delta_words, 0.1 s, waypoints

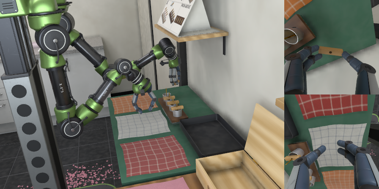R -43 577 1268, 3 100 1, -99 3 -13, 29, tips 0 -24 146, 12 22 147, -12 22 147. L 149 589 1662, 9 99 -5, 43 1 91, 54, tips 0 35 145, 12 -40 147, -12 -31 146. Base. Camera 695, -4 37 93, 100 10 0

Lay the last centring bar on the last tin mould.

R right 1 near 1 close 1t500499500i500500500m500500500 L left 19 up 20 near 52 cw 20 close 14t500496499i500507499m500500500 B499500500
